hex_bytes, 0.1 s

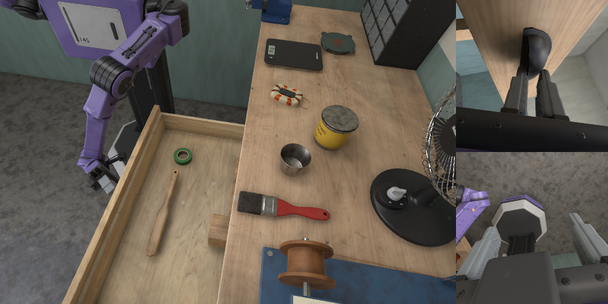R -659 449 514, 0 100 0, -99 0 16, 94. L -306 719 364, 63 -30 -72, -37 -93 6, 16. Camera 1476, 4 81 59, 100 -5 0

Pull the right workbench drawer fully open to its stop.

8027FC8008008008000007FE8037F9800800800FFF
